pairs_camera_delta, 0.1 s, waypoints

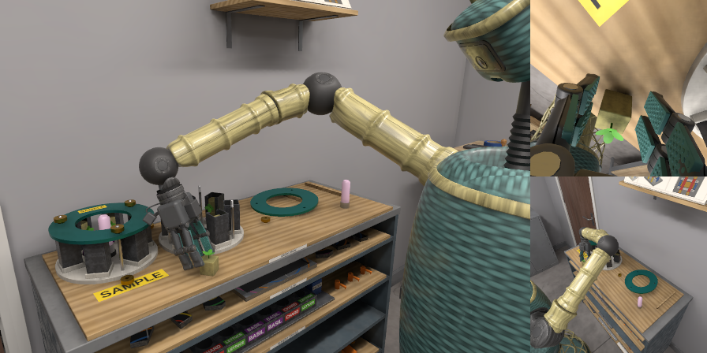R -162 188 887, 35 92 18, 24 -27 93, 54. Base. Camera 1362, 0 -96 -28

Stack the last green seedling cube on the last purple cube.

position x=+2 y=+11 z=+2 rotation rx=+0.1 ry=+0.0 rz=+0.3 | base forward=+0 left=+0 turn_left=+0.0
